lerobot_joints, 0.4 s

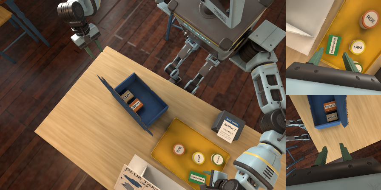R joints 136 43 -83 73 111 -99 -53, 589 -266 259, 1 30 -95, 100 -1 0, 40. L joints 124 53 -99 51 107 -80 -64, 626 503 70, 12 -19 -98, -87 -49 -1, 63. Torso joints 351. Base. Camera 734 229 946, -21 -25 -94, -72 69 -2
{"right_j1.pos": 135.9, "right_j2.pos": 42.9, "right_j3.pos": -83.2, "right_j4.pos": 73.4, "right_j5.pos": 110.7, "right_j6.pos": -99.1, "right_j7.pos": -53.5, "right_grip.pos": 37, "left_j1.pos": 124.2, "left_j2.pos": 53.1, "left_j3.pos": -98.8, "left_j4.pos": 51.3, "left_j5.pos": 106.6, "left_j6.pos": -80.2, "left_j7.pos": -64.4, "left_grip.pos": 57, "t1.pos": 350.9, "forward.pos": 0.0, "left.pos": 0.0, "turn_left.pos": 0.0}

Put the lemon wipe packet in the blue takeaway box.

{"right_j1.pos": 135.8, "right_j2.pos": 43.0, "right_j3.pos": -83.3, "right_j4.pos": 73.5, "right_j5.pos": 110.7, "right_j6.pos": -99.0, "right_j7.pos": -53.5, "right_grip.pos": 37, "left_j1.pos": 118.9, "left_j2.pos": 52.0, "left_j3.pos": -99.6, "left_j4.pos": 49.9, "left_j5.pos": 107.8, "left_j6.pos": -74.9, "left_j7.pos": -66.8, "left_grip.pos": 59, "t1.pos": 351.7, "forward.pos": 0.0, "left.pos": -0.1, "turn_left.pos": 0.0}
